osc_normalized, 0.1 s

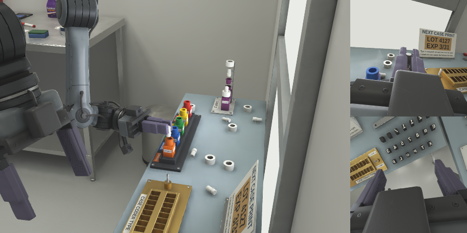R 380 -274 271, 34 0 -94, 0 -100 0, 94. L 275 198 107, 99 1 11, 1 -100 0, 11. Base. Camera 713 -544 586, -43 78 -46, 87 49 1

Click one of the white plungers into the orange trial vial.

[0.000, 0.000, 0.000, 0.000, 0.000, 0.000, -1.00, 0.002, 0.001, -0.007, 0.000, 0.000, 0.000, 1.00, 0.000, 0.000, 0.000]
